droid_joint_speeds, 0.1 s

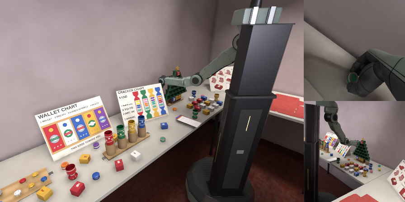R joints -56 38 49 -12 -60 18, 485 573 31, -7 -14 -99, 75 64 -15, 31, tips 20 29 148, 31 79 150, 8 80 150, -14 48 77. Torso joints 699. Base. Camera -1038 575 727, 91 3 -42, 2 -100 -2

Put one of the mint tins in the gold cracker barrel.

[0.05, 0.39, -0.30, 0.09, -0.56, -0.08, 0.86, 0.000, 0.000, 0.000, 0.000, 0.000, 0.000, 0.000, -0.011, -0.005, 0.000, 0.000, -0.012, -0.001, 0.000, 0.000, 0.00]
